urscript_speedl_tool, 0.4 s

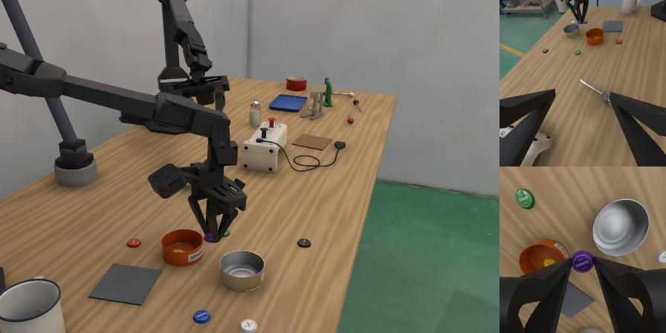R -58 456 710, -6 100 -4, 59 0 -81, 28. L -106 373 1090, 16 68 -72, -98 20 -2, 66. Camera 1332, 1 41 91, 100 -2 0

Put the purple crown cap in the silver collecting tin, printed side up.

speedl(in_tool([0.035, 0.124, 0.009, 0.01, -0.14, 0.11]), a=5) # right
rq_move(159) # right
speedl(in_tool([0.000, 0.000, 0.000, 0.00, 0.00, 0.00]), a=5) # left
rq_move(0) # left
